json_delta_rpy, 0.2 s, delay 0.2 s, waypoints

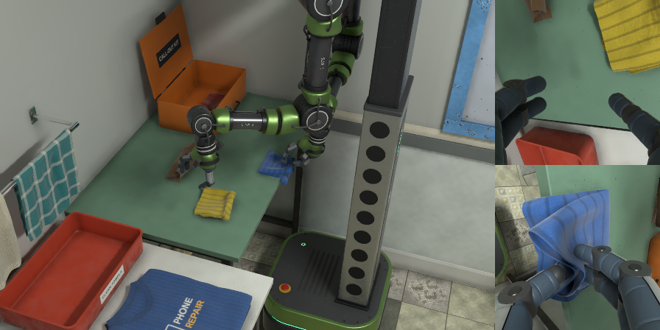R 189 58 38, 69 0 -72, 72 0 69, 0, tips 0 -7 146, 12 5 147, -12 5 147. L 403 401 157, 44 -16 -88, -83 30 -47, 62, tips 0 40 146, 12 -39 147, -12 -39 147. Base. Camera -290 1824 1401, 27 -75 -60, -94 -34 1

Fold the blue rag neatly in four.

{"right": {"position": {"x": 3.4, "y": -0.2, "z": 3.5}, "rotation": {"roll": 0.0, "pitch": 0.3, "yaw": 0.2}, "grip": 0.12, "thumb": {"thumb_x": 0.0, "thumb_y": -12.1, "thumb_z": -0.1}, "index": {"index_x": 0.0, "index_y": 12.6, "index_z": -0.9}, "middle": {"middle_x": 0.0, "middle_y": 13.5, "middle_z": -1.0}}, "left": {"position": {"x": 0.3, "y": -0.5, "z": -0.3}, "thumb": {"thumb_x": 0.0, "thumb_y": 0.3, "thumb_z": 0.0}, "index": {"index_x": 0.0, "index_y": -0.4, "index_z": 0.0}, "middle": {"middle_x": 0.0, "middle_y": -0.4, "middle_z": 0.0}}, "base": {"forward": -0.4, "left": 0.1, "turn_left": 0.0}}
